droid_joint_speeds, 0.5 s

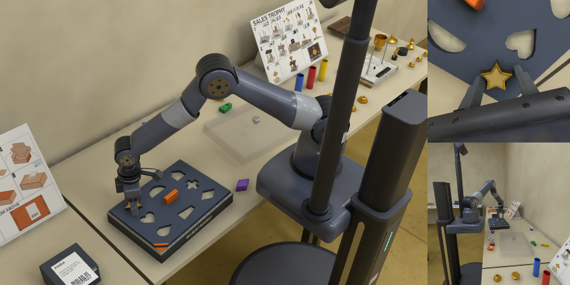R joints -55 67 61 0 52 -5, 390 466 67, 0 0 -100, -86 51 0, 54. Torso joints 556. Base. Camera -524 1036 1232, 54 -54 -65, -69 -72 2

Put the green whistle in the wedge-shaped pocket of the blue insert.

[0.00, 0.00, 0.00, 0.00, 0.00, 0.00, 0.33, 0.000, 0.000, 0.000, 0.000]
